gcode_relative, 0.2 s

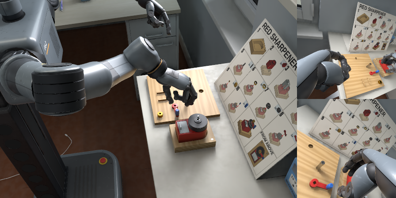R 521 -184 977, 1 -9 -100, 97 -24 3, 35, tips 16 22 124, 26 72 125, 6 74 124, -13 41 62. L 475 113 1066, -28 -77 -58, -93 7 35, 0, tips 35 -77 94, 30 -110 121, 6 -40 65, -13 -37 60. Base. Camera 389 -866 1690, 3 70 -71, 99 -12 -7

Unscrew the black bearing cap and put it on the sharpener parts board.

T1 G91 G1 X11.5 Y-22.6 Z31.6 A3.1 B-0.1 C-21.7 S64.5
T1 M100 (thumb) 0.0 -10.2 0.6
T1 M100 (index) 1.4 10.1 0.5
T1 M100 (middle) 0.0 9.9 0.1
T1 M100 (ring) 0.1 -0.1 1.2
